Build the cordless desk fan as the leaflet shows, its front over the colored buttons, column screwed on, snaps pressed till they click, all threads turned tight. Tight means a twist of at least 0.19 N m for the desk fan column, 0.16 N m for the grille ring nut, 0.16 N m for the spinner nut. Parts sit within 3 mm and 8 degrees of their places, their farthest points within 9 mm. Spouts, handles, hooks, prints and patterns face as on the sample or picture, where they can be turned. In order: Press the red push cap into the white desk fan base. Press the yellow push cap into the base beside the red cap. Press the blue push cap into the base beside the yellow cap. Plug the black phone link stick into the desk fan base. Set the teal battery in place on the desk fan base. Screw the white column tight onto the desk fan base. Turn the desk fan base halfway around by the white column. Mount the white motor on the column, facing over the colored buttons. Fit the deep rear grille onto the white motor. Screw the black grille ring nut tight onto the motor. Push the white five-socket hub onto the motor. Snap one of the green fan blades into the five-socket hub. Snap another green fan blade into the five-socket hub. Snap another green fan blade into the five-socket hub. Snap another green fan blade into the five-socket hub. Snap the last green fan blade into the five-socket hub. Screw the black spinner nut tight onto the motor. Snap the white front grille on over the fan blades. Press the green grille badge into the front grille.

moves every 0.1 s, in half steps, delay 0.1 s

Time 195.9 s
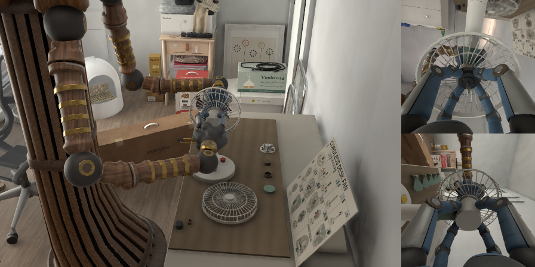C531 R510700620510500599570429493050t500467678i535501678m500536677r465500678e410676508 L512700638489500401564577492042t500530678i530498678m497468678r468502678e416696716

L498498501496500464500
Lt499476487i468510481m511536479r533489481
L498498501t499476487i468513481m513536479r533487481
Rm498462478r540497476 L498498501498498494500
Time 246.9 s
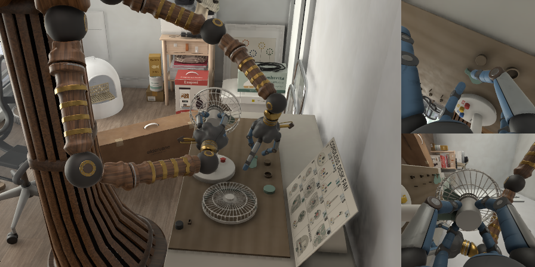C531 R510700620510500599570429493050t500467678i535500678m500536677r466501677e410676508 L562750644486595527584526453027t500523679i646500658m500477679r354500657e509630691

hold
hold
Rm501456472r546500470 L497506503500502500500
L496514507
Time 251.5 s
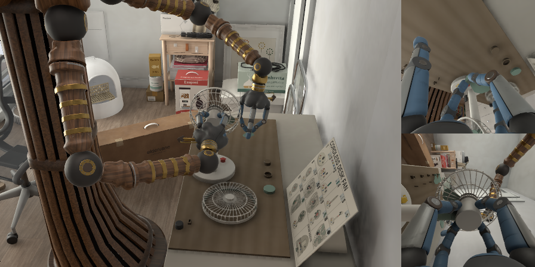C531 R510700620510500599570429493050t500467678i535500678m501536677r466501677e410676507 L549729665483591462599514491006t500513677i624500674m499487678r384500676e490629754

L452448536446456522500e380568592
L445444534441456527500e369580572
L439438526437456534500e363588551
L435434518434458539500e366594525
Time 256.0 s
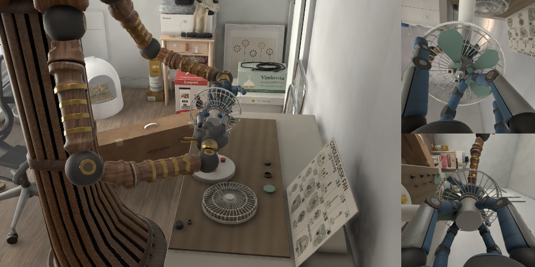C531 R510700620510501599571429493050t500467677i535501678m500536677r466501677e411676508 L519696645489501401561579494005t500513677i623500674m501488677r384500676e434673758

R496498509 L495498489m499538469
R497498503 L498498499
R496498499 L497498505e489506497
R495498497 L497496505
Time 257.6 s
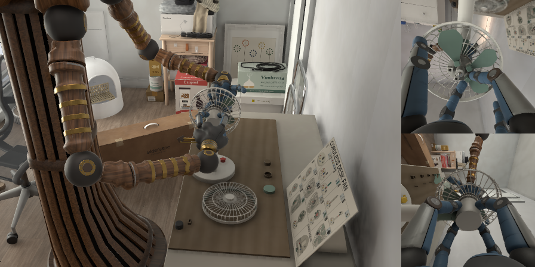C531 R510700620510500599570429493050t500467678i535501678m500536677r465501677e410677508 L519696649492498400562579493020t500521678i627500672m501481678r376500673e431674759

R498498499 L495504587520502490500t500502501i514500489m499496501r484500490e497454557
L485510608541504482500i507500495r488500492e491426588
L470522614555506474500i505500496r490500493e478408598
L459534611562506468500r493500494e466400595
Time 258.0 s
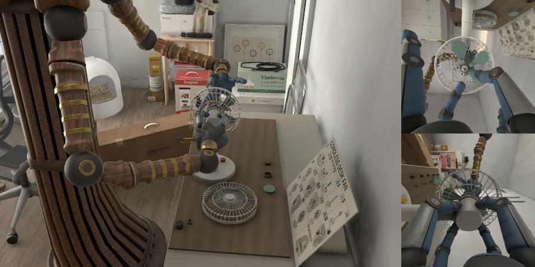C531 R510700620510500599570429493050t500467678i535501678m500536677r465501677e410677508 L515702674492531405573567515026t500523679i641500663m500477679r358500661e427660775

L457542606564502468500i506500495r495500496e456398587
L458550601565496471500i505500496e453400576
L461560596565490482500
L465564591565482494500
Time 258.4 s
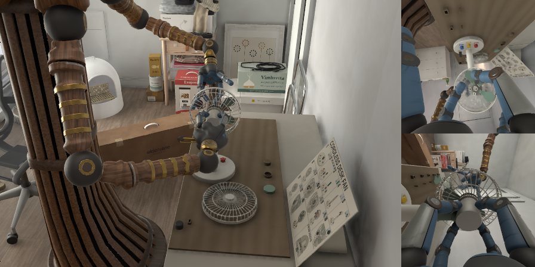C531 R510700620510501599570429493050t500467678i535501678m500536677r465501677e410677508 L507715697504572430581539545026t500523679i645500658m500477679r354500658e416639792

L474560578557470509500
L481554564549462517500e513462515
L485554556544456523500e514502498
L489556549543448527500e513544480
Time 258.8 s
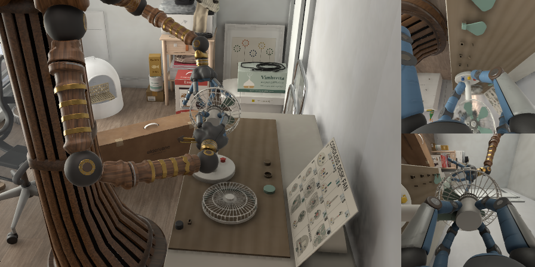C531 R510700620510501599570429493050t500467678i535501678m500536677r465501677e410677508 L503727711509590458562528573026t500523679i646500658m500477679r354500658e416630796

L492560546546442529500e529558471
L496566538547440526500e549554467
L500574529545442519500
L500568515537456512500
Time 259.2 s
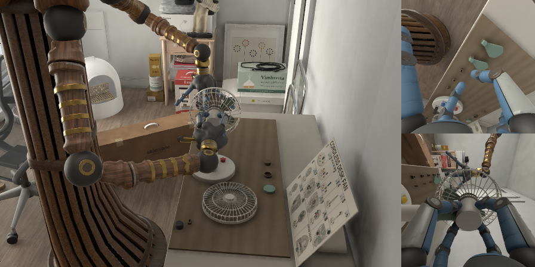C531 R510700620510501599570429493050t500467678i535501678m500536677r465501677e410676508 L503742721502600491520508598026t500523679i646500658m500477679r354500658e423641790

Rt500532482i454499470m501456472r545499471 L497548505521478507500
L496524499
L495508497
hold
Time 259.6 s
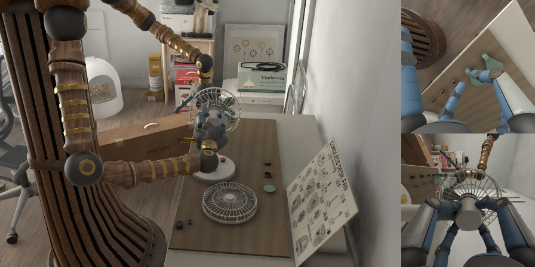C531 R510700620510501599570429493050t500467678i535500678m500536677r466501677e410676508 L502749723500600500510500600026t500523679i646500658m500477679r354500658e426646786

hold
hold
hold
L499512498
L499524498499502498500
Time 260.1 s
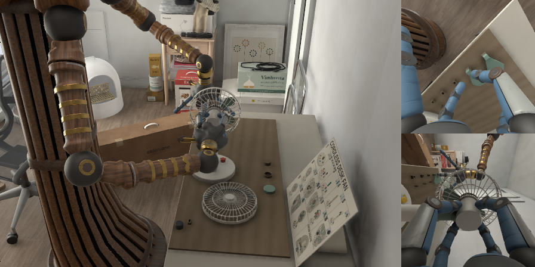C531 R510700620510501599570429493050t500467678i535500678m500536677r466501677e410677508 L502750722500600500510500599026t500523679i646500658m500477679r354500658e427646786

L499536498499504498500
L498540501500504500500
L498532501
L498518499
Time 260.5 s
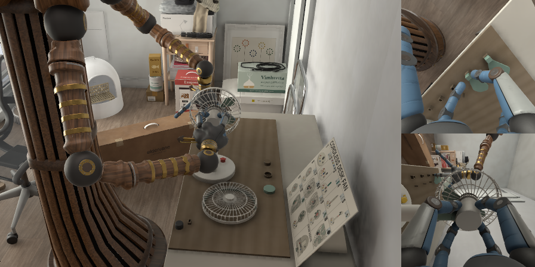C531 R510700620510501599570429493050t500467678i535500678m500536677r466501677e410677508 L503758722500600500512500599026t500523679i646500658m500477679r354500658e428649784

L498506499
L498500499
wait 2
Lt500495500m500505500
hold
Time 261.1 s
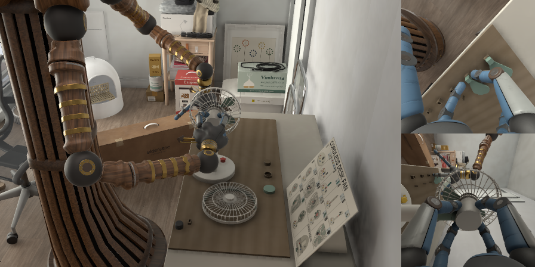C531 R510700620510501599570429493050t500467678i535500678m500536677r466501677e410677508 L503759722500600500512500599025t500522679i646500658m500478679r354500658e427650783

Lt500495500
Lt500495500m500505500
Lt500495500m500505500
Lt500495500m500505500
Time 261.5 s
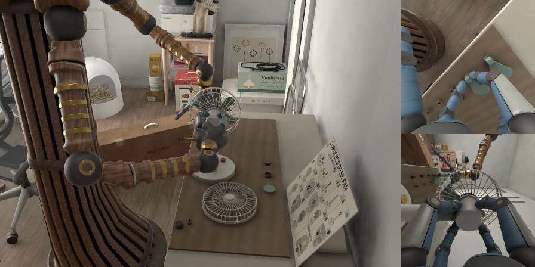C531 R510700620510501599570429493050t500467678i535500678m500536677r466501677e410677508 L503759722500600500512500599013t500516679i646500658m500483679r354500658e427650783

Lt500498498m500504498
Lt500490494i496500503m500514491r503500502
Lt500483489i493500506m500524484r507500506
Lt500481488i492500506m500525482r508500507
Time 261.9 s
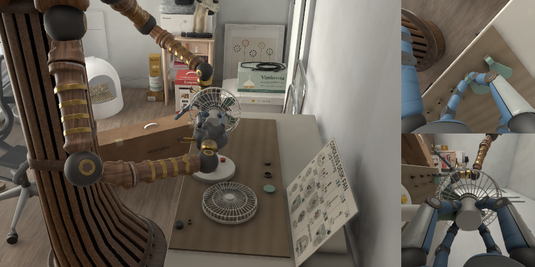C531 R510700620510501599570429493050t500467678i535500678m500536677r466501677e410677508 L503759722500600500512500599008t500514678i644500659m500486678r356500660e427650783

L498494499t500479486i492500506m500528480r508500506
L498486499i492500506m500529479r508500506
L499470498498498501500t500478485i492500505m501530478r508500506
L499448498492490500500i492500505m501531477r508500505
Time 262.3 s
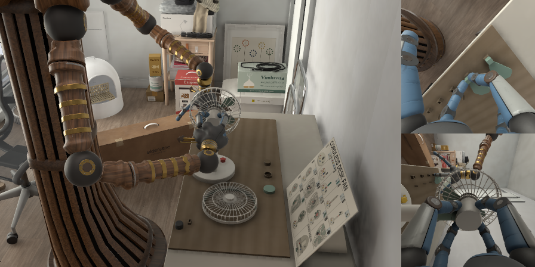C531 R510700620510501599570429493050t500467678i535500678m500536677r466501677e410676508 L503756722500600499512501599006t500513678i633500667m500487677r367500668e427648784

L501428496477470508500i492500505r508500505
L501410489457444518500i492500505r504500502
L505404480446426530500t500478484i492500505r505500503
L508412471442420543500i491500504r505500503
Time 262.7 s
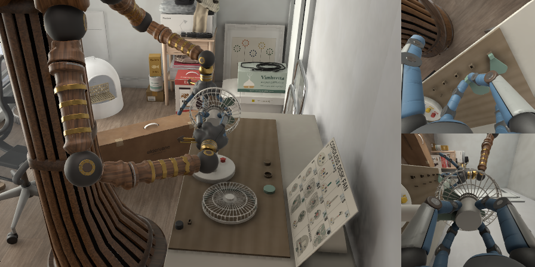C531 R510700620510500599570429493050t500467678i535500678m500536677r466501677e410677508 L503741720495597477481521596006t500513678i625500673m500487677r374500672e417649786

L510424462441424556500
L510432456444428566500t500477484i495500502m500533475
L511438449450434574500t500476483m500534474
L510446445454440581500r501500500
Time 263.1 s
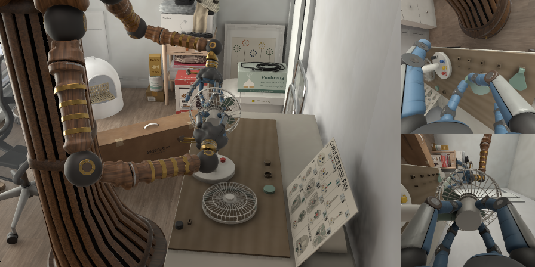C531 R510700620510501599570429493050t500467678i535500678m500536677r466500677e410676508 L505724710483573434423531555006t500512677i617500676m500487677r378500675e417658779

L510452441458448587500i499500501e536534465
L509456435462454592500e536530465
L508458431465460597500r503500501e531532462
L508462425469468602500e527534461
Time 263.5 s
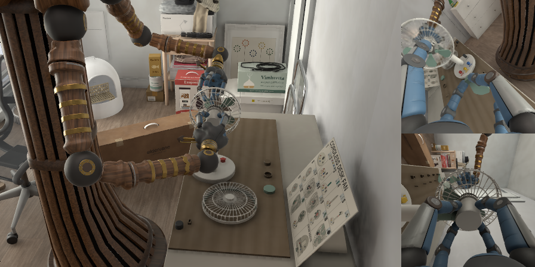C531 R510700620510501599570429493050t500467678i535500678m500536677r466501677e410676508 L507711695476531408405473515006t500512677i616500677m499487677r380500675e423665772

L508466419474474605500r504500501e525532464
L507470413478480606500e519526465
L505472407490486605500e512514478
L504476403505490598500e514498498
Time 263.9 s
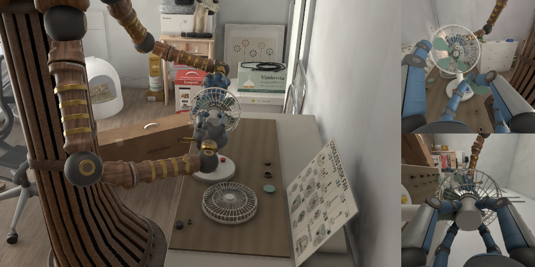C531 R510700620510501599570429493050t500467678i535500678m500536677r466500677e410676508 L510704679480501402442419511006t500512677i616500677m500487677r384500676e427669766

L500482402514492587500e517488510
L492488405512496565500e518492505
L488494414508498542500e517500493
L489498439504498520500
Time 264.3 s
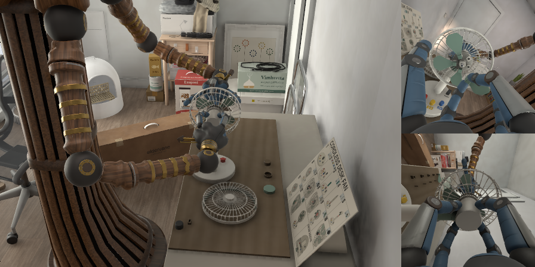C531 R510700620510500599570429493050t500467678i535500678m500536677r466500677e410677508 L509700657483498401498400502006t500512677i616500677m500487677r384500676e431668767

L492500465502498506500
L496500485
hold
hold
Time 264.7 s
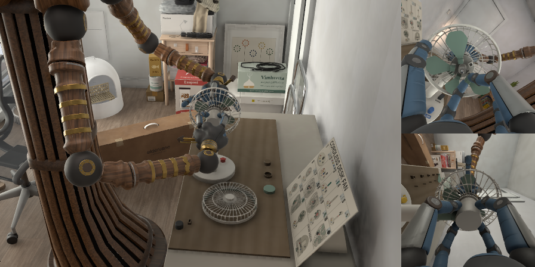C531 R510700620510500599570429493050t500467678i535500678m500536677r466500677e410676508 L509700652484498401501400501006t500512677i616500677m500487677r384500676e431668766

hold
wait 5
L494496493501500498500
L492496486503500495500
L490496480
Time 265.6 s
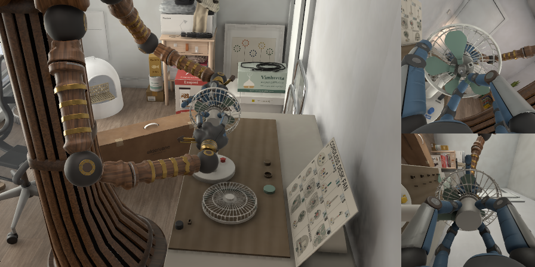C531 R510700620510500599570429493050t500467678i535500678m500536677r466500677e410676508 L508700650484500401499400500006t500512677i616500677m500487677r384500676e430668766

L492496479501500498500
L493498483
L497498488
hold
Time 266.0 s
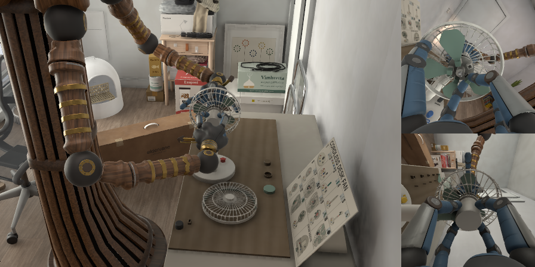C531 R510700620510500599570429493050t500467678i535500678m500536677r466500677e410676508 L507700647484500401498400500006t500512677i616500677m500487677r384500676e431669765

L498498499
hold
hold
R498498507 L497498488m501535473r501500501
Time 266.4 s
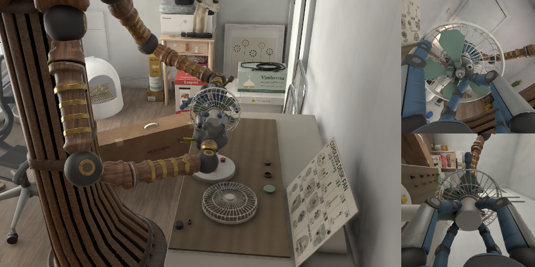C531 R510700620510500599570429493050t500467678i535500678m500536677r466500677e410676508 L507700647484500401498400500006t500512677i616500677m500487677r384500676e431669765

R500498515t500533481i454500471m500456472r546500470 L495498476
R500500521 L494498473
R500500529i453499470r545500472e515504508 L493500467t500475482m501536472
R499500532 L493498467t500474482m501537471
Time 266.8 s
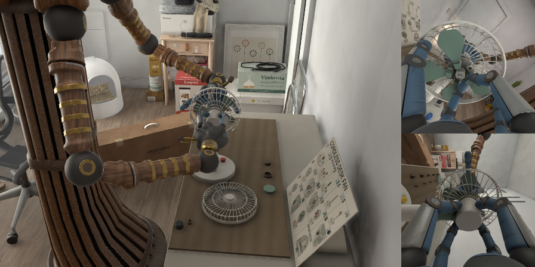C531 R510700620510501599570429493050t500467677i535501678m499537677r465500677e411676508 L507700646485501401498400500005t500512677i616500677m499487676r385500677e431670764

R499500534 L492498465t500473480m501539468
Lt500471479m502540467
L491498469t500471478m502541466
R496500522 L493498481
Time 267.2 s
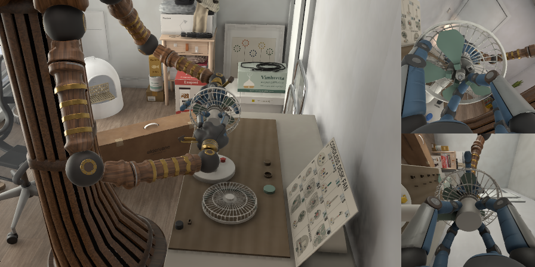C531 R511700620510501600571429494050t500467677i535501677m499537677r465501677e411676508 L507700645485501401498400500005t500512677i616500677m498487675r385500677e431670764

R494500510 L495498495
R495500504 L497498505e507496504
R496498499 L499498511
L499498511
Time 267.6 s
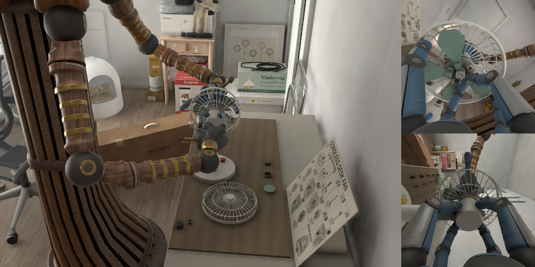C531 R510700620510500600570429493050t500467678i535501678m500536677r465501677e410676508 L507700646484500401498400500006t500512677i616500677m499487676r385500677e431669765

R497498497
hold
hold
L497498505t500484490m500523485
L499498502t500501500m500501500
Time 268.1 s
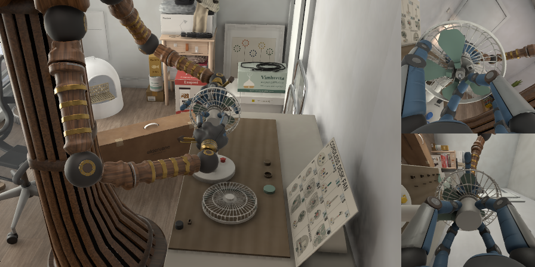C531 R510700620510501599570429493050t500467678i535501678m500536677r465501677e410677508 L507700646484500401498400500006t500513677i616500677m499487676r385500677e431669765

L499496502m500499500
Lt500501500m500498500
L498498509t500501499m500499499
L499498517t500502499m500499499
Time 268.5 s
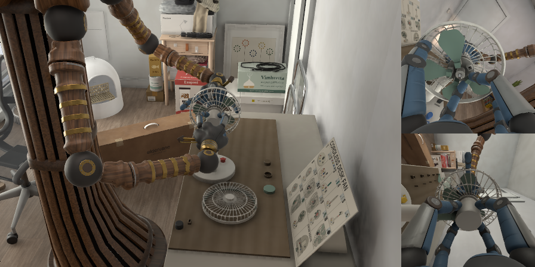C531 R510700620510500599570429493050t500467678i535501678m500536677r465500677e410677508 L507700647484500401498400500012t500515678i616500677m499484677r385500677e431669765

L504498536t500506500i513500493m500495500r487500494
L507500556502502493500t500506501i517500491m501493501r483500491
Rt500533480i453500469m500456473r545499471 L509502583510506462500t500505502i517500490r483500490e500470531
L508504602521510428500t500503501i516500489m501497501r485500490e496456545
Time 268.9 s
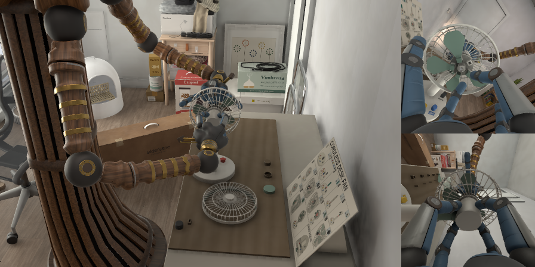C531 R510700620510500599570429493050t500467678i535501678m500536677r465500677e410677508 L509701662483509402479402495024t500522679i632500668m500478678r368500669e430666770

L506508610526520409500i514500489m500499501r485500489e495450549
L502512612527528405500i511500491r489500491e498450544
L499518606527538405500r494500494e499452540
L496522603528544407500i503500497r497500497e498454536
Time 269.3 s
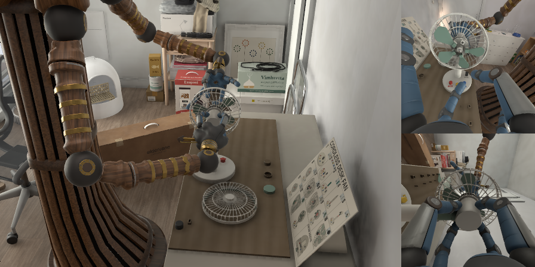C531 R510700620510501599570429493050t500467678i535501678m500536677r465500677e410676508 L510704684480538409424435490026t500523679i644500659m500477679r358500661e427655779

L494526597527552411500r497500497e499456534
L491528594528558415500r497500497e494458531
L491532592529562419500i501500500r497500497e492458529
L488536589531568425500r497500497
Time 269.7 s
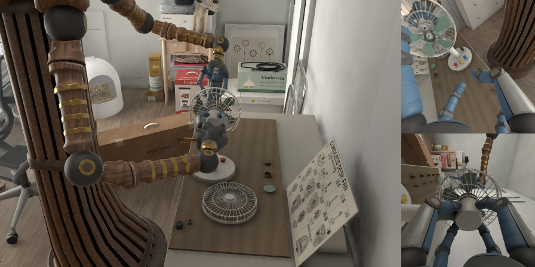C531 R510700620510501599570429493050t500467678i535501678m500536677r465500677e410676508 L509712706481567429402495521026t500523679i646500657m500477679r360500663e424646786

L485540585534572430500r497500497
L485546581535576434500r497500497e485458527
L486552575538580442500r497500497e492456525
L485560571542582449500r496500497e498458521
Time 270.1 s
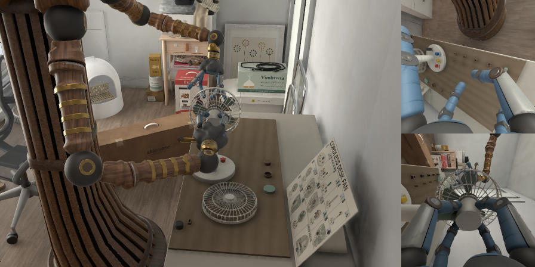C531 R510700620510501599570429493050t500467678i535501678m500536677r465500677e410676508 L506723725488590458436525573026t500523679i646500657m500477679r362500665e419638792

L486570562544586458500e513462517
L486580552545586467500e526470511
L490584532539572477500r495500496e537486500
L494578516532554487500r495500496
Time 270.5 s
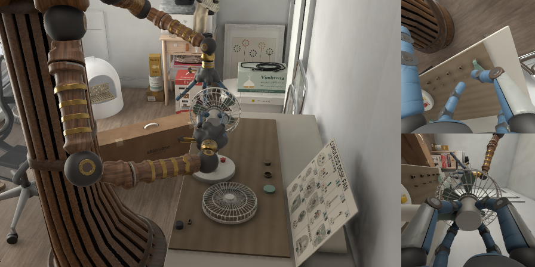C531 R510700620510501599570429493050t500467678i535501678m500536677r465500677e410676508 L504741738498600492496508600026t500523679i646500658m500477679r358500661e423632794

L495556504517530495500r496500496
L495530497
L495512497502500499500r497500497
L497502497r497500497
